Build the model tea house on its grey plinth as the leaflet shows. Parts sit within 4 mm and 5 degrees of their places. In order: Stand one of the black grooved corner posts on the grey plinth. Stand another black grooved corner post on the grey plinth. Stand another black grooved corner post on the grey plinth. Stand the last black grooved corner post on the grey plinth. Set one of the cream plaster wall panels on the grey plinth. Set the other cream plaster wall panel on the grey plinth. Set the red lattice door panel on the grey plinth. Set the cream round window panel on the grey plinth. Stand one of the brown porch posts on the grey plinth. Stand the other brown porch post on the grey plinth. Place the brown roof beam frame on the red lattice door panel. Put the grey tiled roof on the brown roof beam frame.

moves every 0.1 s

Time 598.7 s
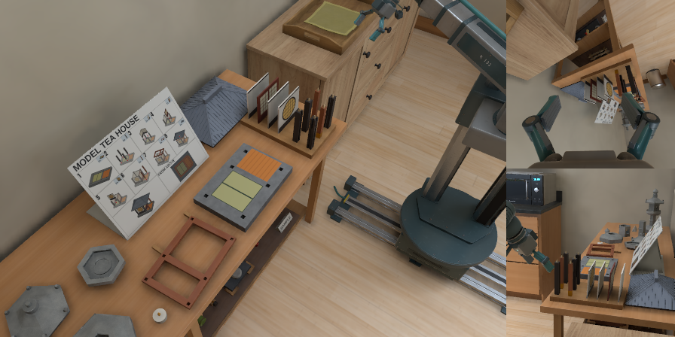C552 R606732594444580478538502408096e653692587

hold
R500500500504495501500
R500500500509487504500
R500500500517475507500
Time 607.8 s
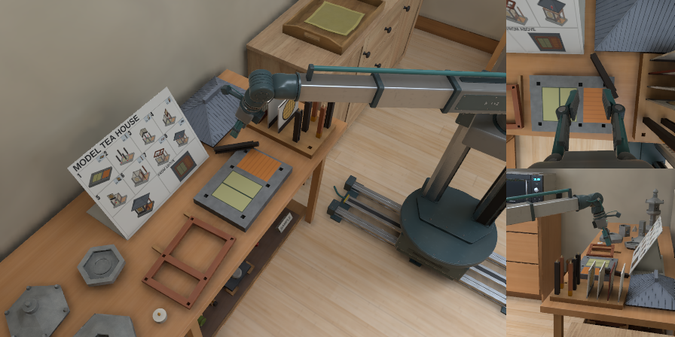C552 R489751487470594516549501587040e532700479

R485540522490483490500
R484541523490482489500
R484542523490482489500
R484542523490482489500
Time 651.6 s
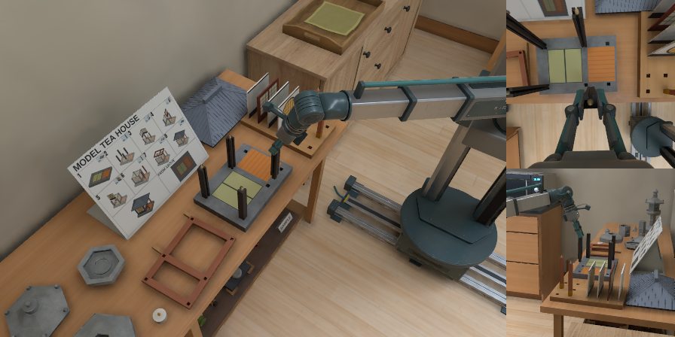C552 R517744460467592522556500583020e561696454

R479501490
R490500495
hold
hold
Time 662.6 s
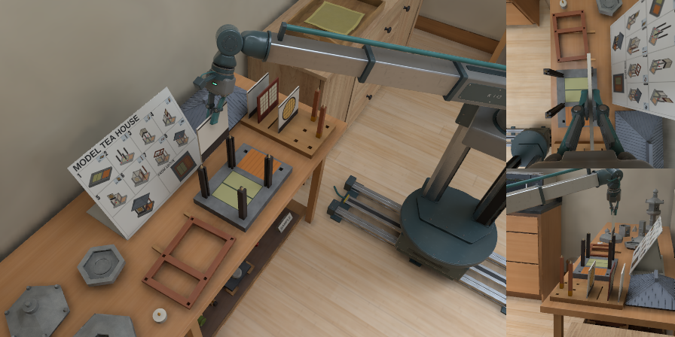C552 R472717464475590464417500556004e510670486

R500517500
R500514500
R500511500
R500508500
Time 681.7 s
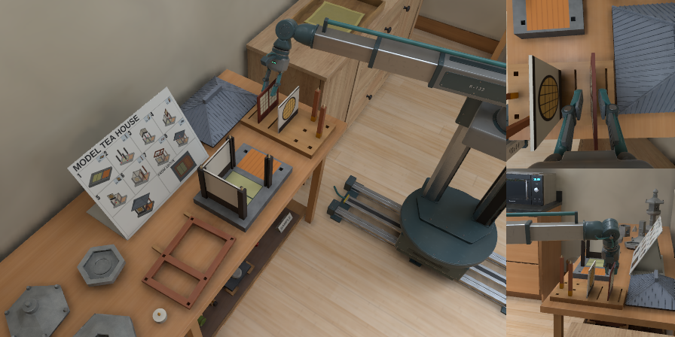C552 R517763549474589463418500558022e555714561

hold
hold
hold
R500497500
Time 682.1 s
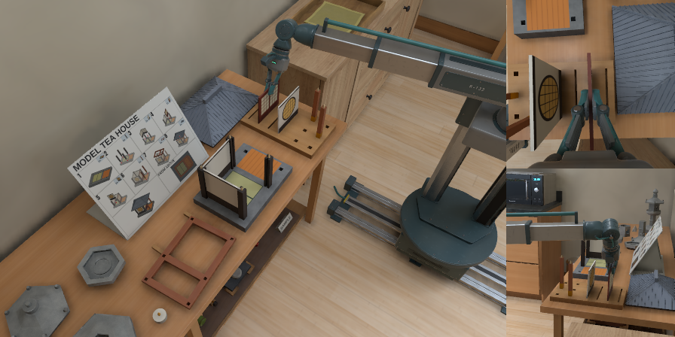C552 R517763549474589463418500558004e555714561

R500491500
R500482500
R500472500
R500461499500502500500
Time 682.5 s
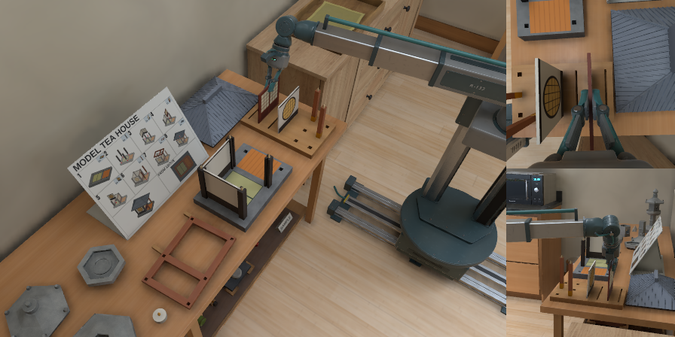C552 R517759549474589463418500558004e555710561

R499449497500506500500
R498443494500511500500
R497443489500517500500
R496447483500521500500
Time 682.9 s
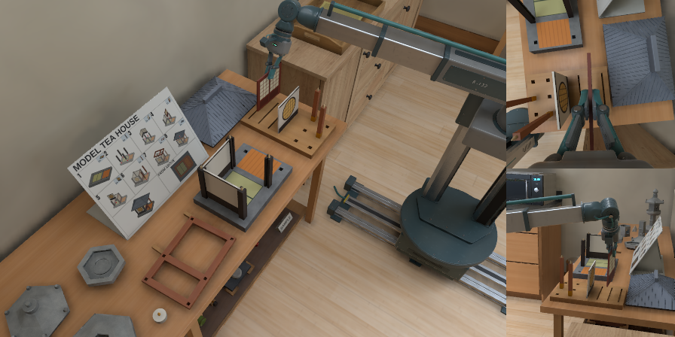C552 R516741548471589466425500566004e556694558

R495452478500524501500
R494457472500524501500
R493462466499525500500
R491467462499525500500
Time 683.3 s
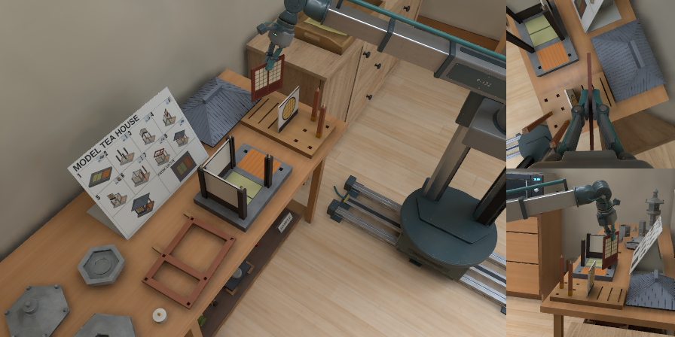C552 R514726539462589475445500584004e559681546

R490472458500525500500
R490477455500524500500
R490481453500524500500
R489484452500525501500
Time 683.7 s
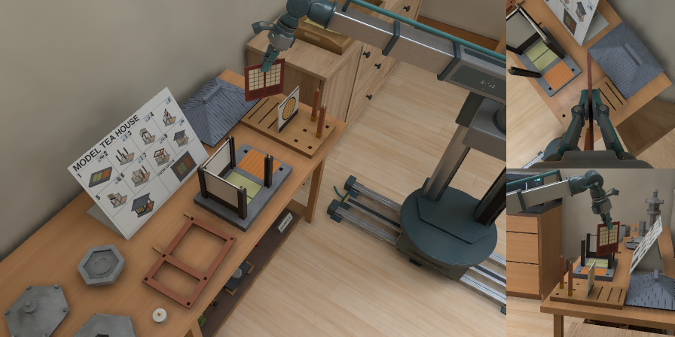C552 R511718525457589487471500596004e559674528

R489487451500525501500
R489489451500525501500
R490489451500524500500
R490489451500524500500
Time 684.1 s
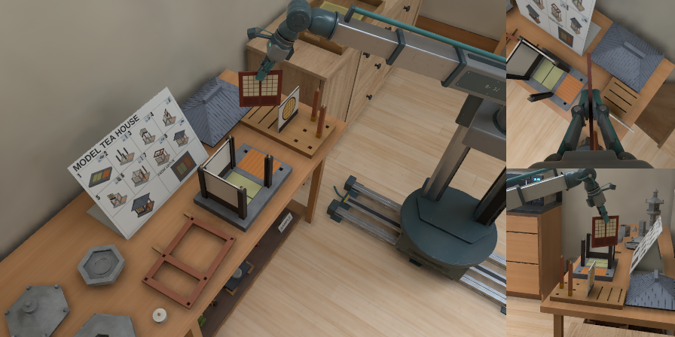C552 R507714509454589500499500600004e557671507

R490489451500525500500
R490490450499525500500
R490490451499525500500
R489490450499524500500
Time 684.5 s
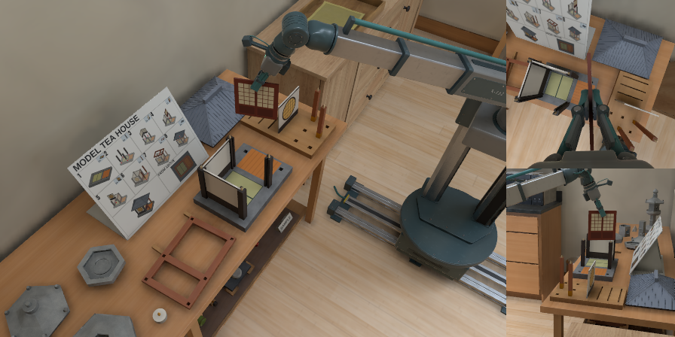C552 R503710493456589512527500596004e552667487

R489489450500524500500
R490492450500522500500
R490496451500518500500
R492502459500513500500
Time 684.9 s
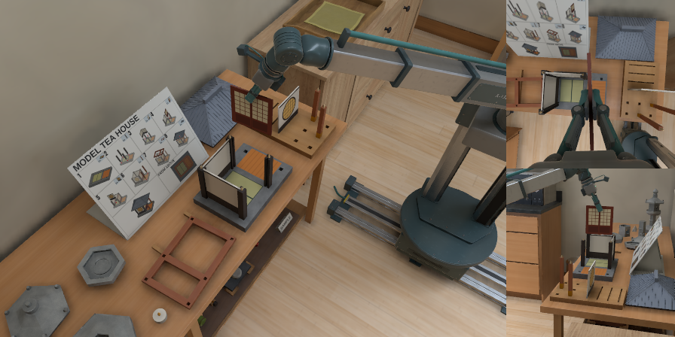C552 R500708476461589523550500586004e546665467

R494508472
R497510485
hold
hold
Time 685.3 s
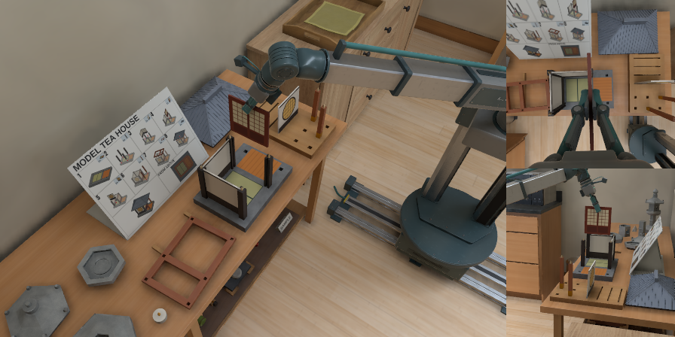C552 R498710469462589525556500583004e543667459

hold
hold
R499507500
R499514500
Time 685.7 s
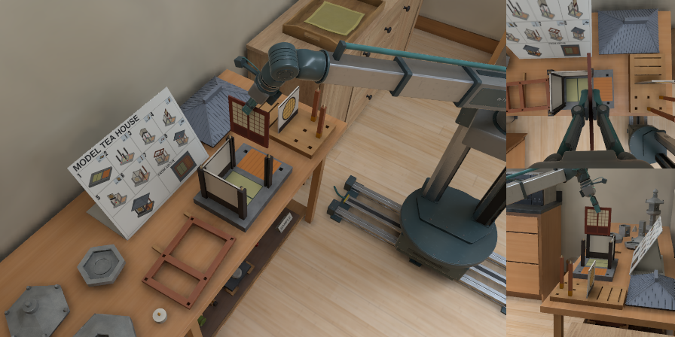C552 R498711469462589525555500583004e543667459

R499520500
R500521500
R500520500
R501517500
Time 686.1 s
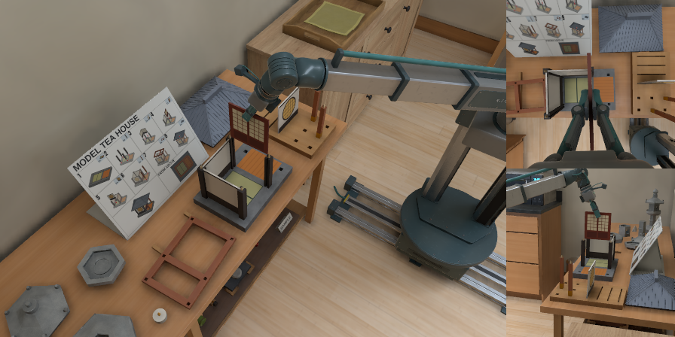C552 R498718469462589525555500583004e543673459

R500514500
R500511500
R500508500
R500504500
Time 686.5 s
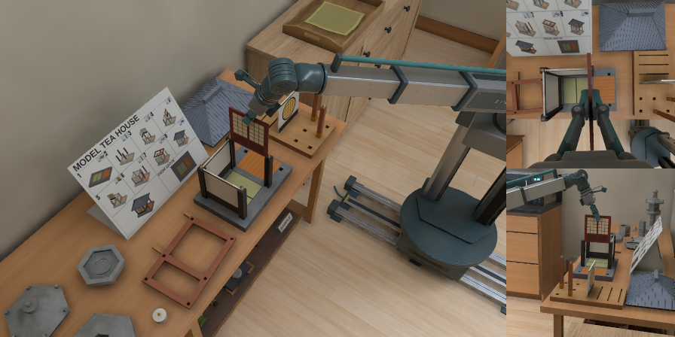C552 R498722469462589525555500583004e543677459

hold
R500499500500501500500
hold
hold
hold
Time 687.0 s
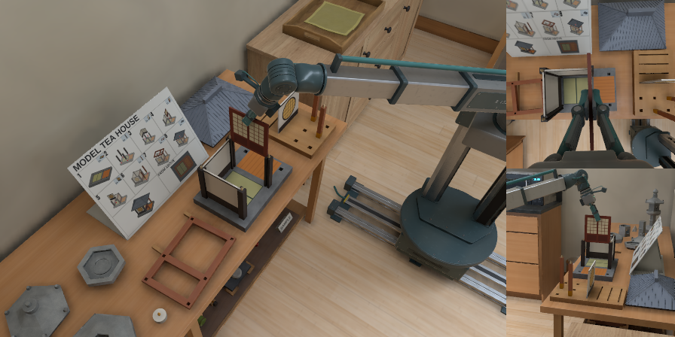C552 R498722469462589525556500583004e543677459

R500504500
R500510500
R500520500
R500529500
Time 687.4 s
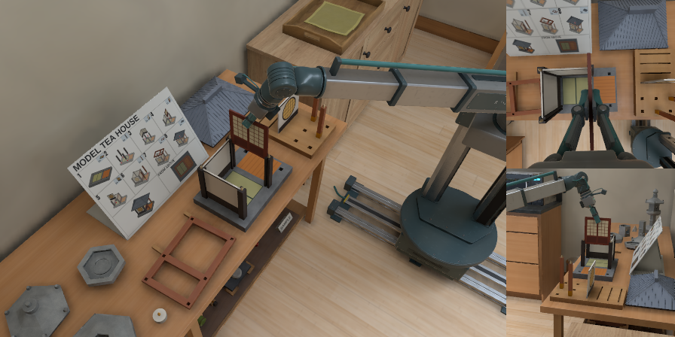C552 R498726469462589526556500583004e543679459

R500538500
R500544500
R500546500
R501547500
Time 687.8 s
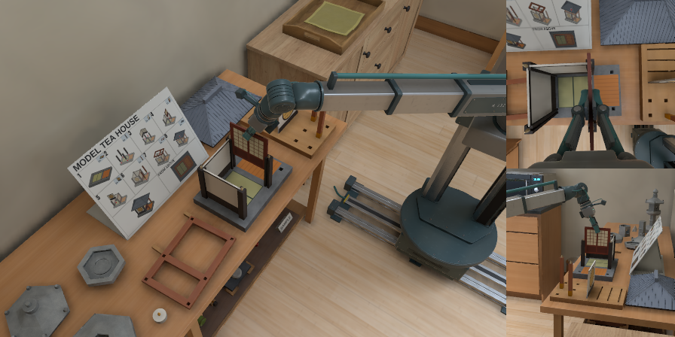C552 R498740469462589526556500583004e543691459

R501545500
R500543500
R500535500
R500527500
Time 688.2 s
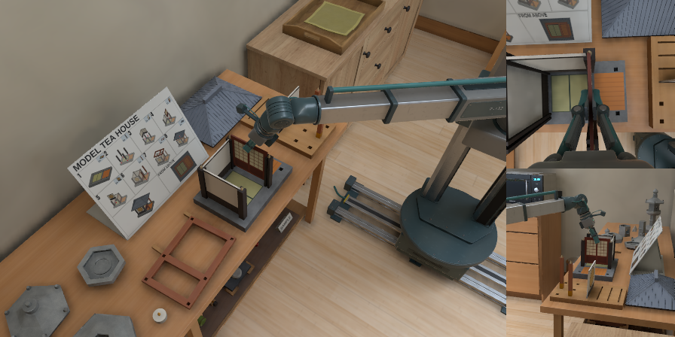C552 R498753469462589526556500583004e544704459

R501518500
R500513500
R500507500
hold
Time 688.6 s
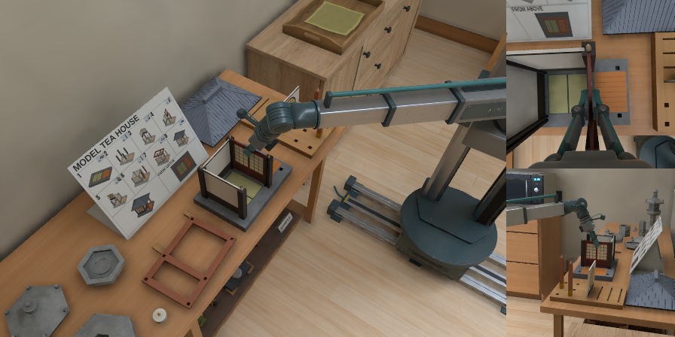C552 R498757469462589525556500583004e544709459

hold
R500502500500500500524
hold
hold
hold
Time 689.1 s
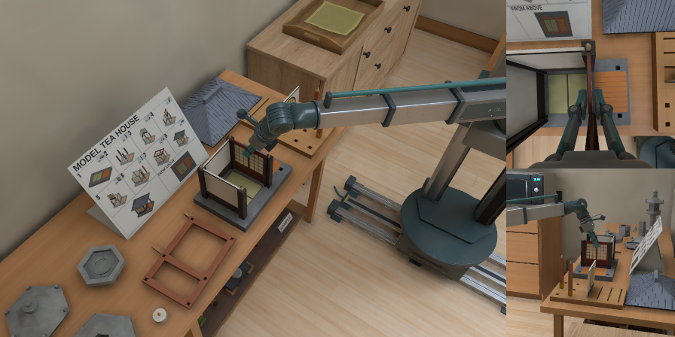C552 R498758469462589525556500583019e544709459

hold
hold
hold
hold
R500494500
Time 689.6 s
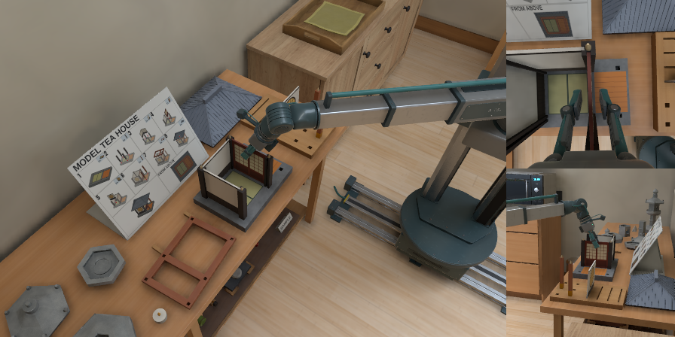C552 R498758469462589525556500583030e544709459

R500487500
R500474500500499500500
R501463502500498500500
R505460510500494500500
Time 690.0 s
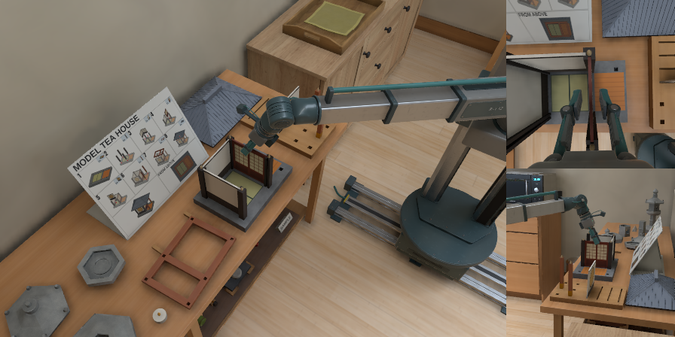C552 R498751469462589525555500583030e544703459

R510463519500490500500
R515473527500484500500
R517482532500480500500
R518490535500477500500
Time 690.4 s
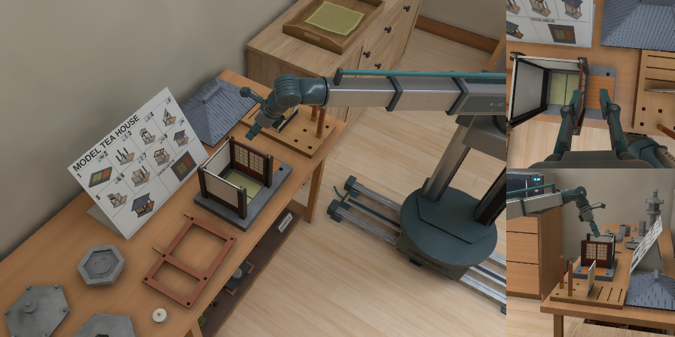C552 R502741476459589519542500591030e550694469

R519494536500476499500
R519497536500475500500
R519499536500475500500
R519501536500475500500
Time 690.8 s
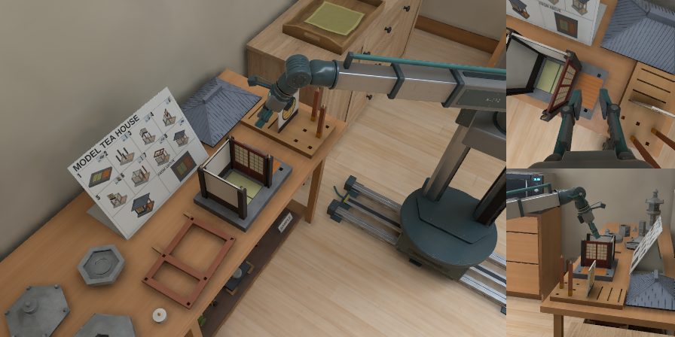C552 R508739488455589507515500599030e558693485

R519502536501476500500
R520503537501476500500
R520503537500476500500
R520503536500476499500
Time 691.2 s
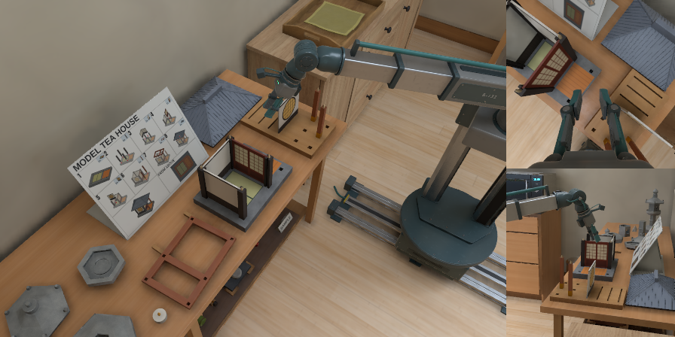C552 R515740500455589495488499599030e565694502

R520503536500476499500
R520503536500476499500
R520503536500475500500
R519504536500475500500
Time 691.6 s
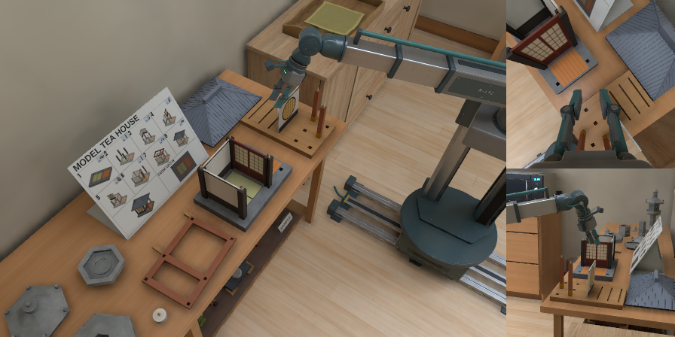C552 R522741512459590483461500592030e569694518

R519505536501475500500
R520507536501476500500
R520509536500476499500
R520513536500476499500
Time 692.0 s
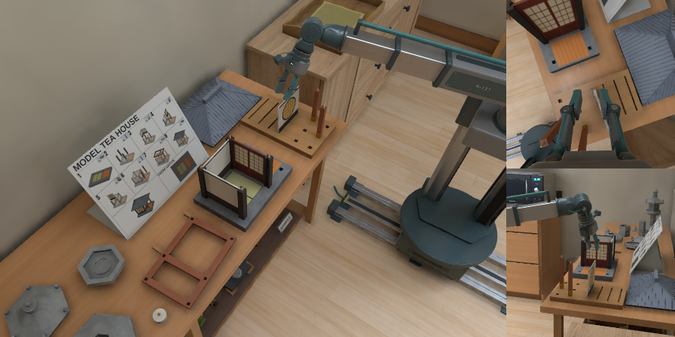C552 R529743524465590473437499578030e572696533

R518518534500477499500
R516526530500480500500
R513534524500485500500
R509538516
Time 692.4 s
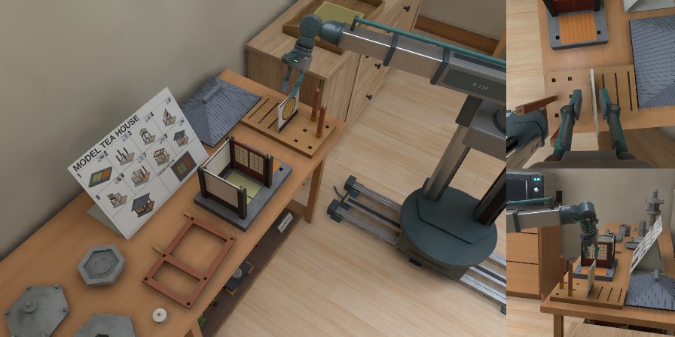C552 R534750534473590465421500561030e573702546

R505538508
R502531502
R500524500
hold
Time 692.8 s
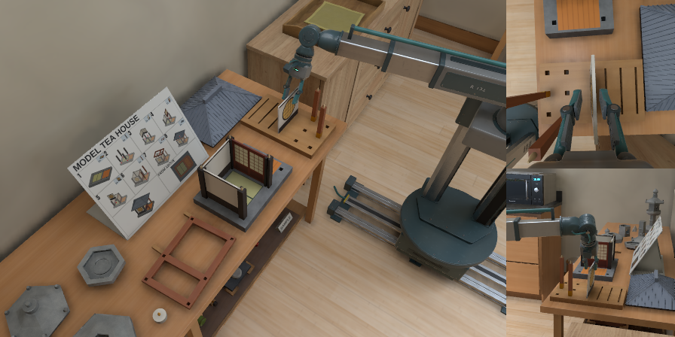C552 R535762536474590464419500558030e574712548

R500507500
hold
hold
hold
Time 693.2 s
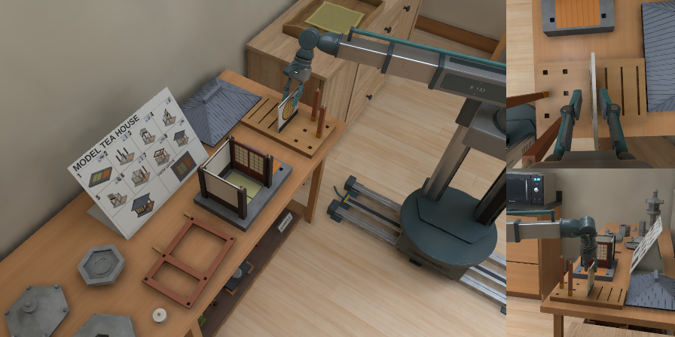C552 R535763536474590464419500558030e574714548

R500499500500500500470
hold
hold
R500500500
hold
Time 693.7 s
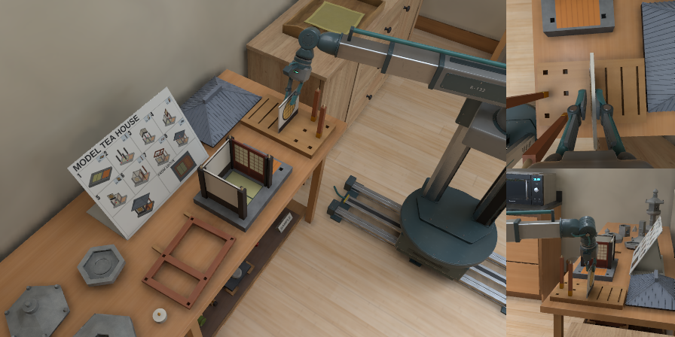C552 R535763536474590464419500558007e574713548

hold
hold
hold
R500499500
R500494500
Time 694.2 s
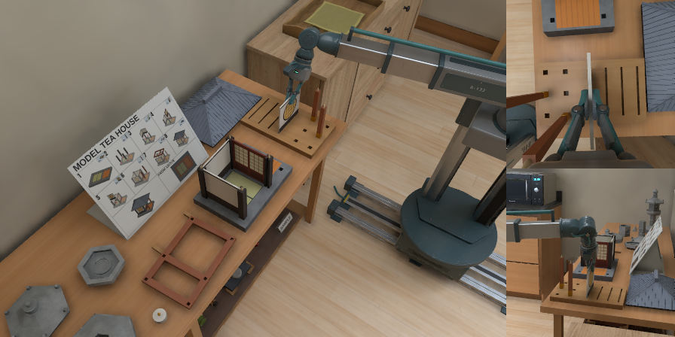C552 R535763536474590464419500558004e574713548

R500487500
R500476500
R499467499
R498453496
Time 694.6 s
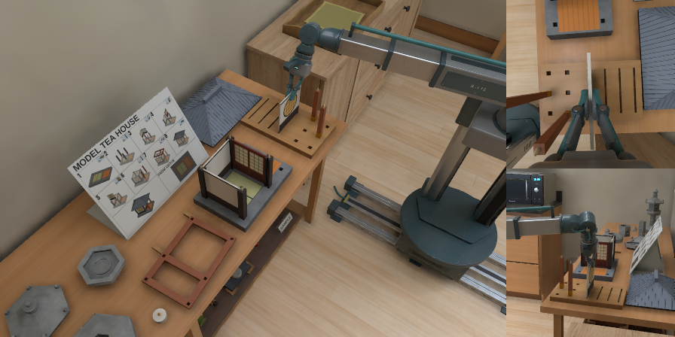C552 R535757536474590464419500558004e574708548

R496443489500499500500
R493439478
R489441466
R485448454
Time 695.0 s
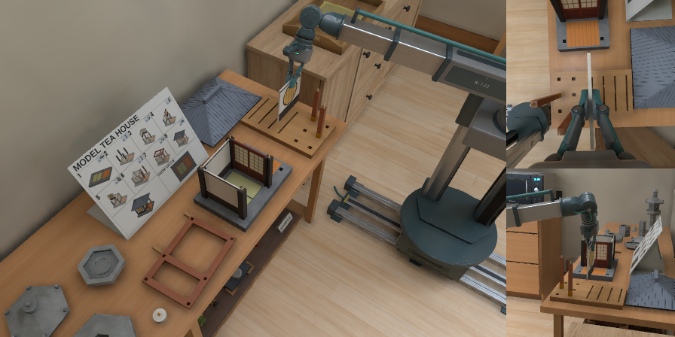C552 R533738530475590464418500558004e571692543

R482455446
R481462440
R480468437500499500500
R479472435
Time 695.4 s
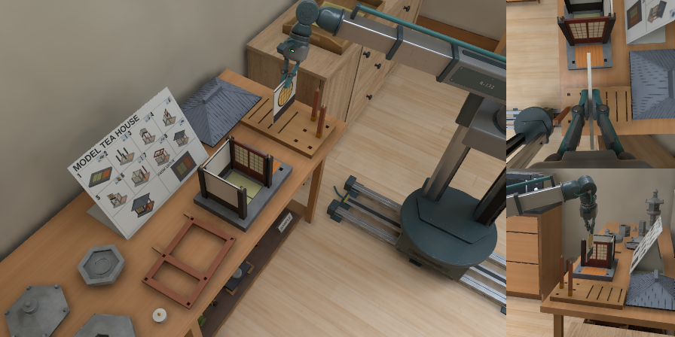C552 R527724512475590465418500558004e565679527

R478475434
R477476434
R478476434499499500500
R478477434
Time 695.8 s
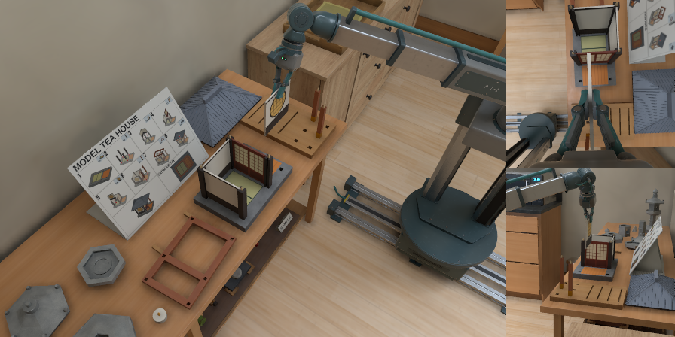C552 R519716490475590465418500557004e557672508

R478476434
R478476433
R478477433
R478481432
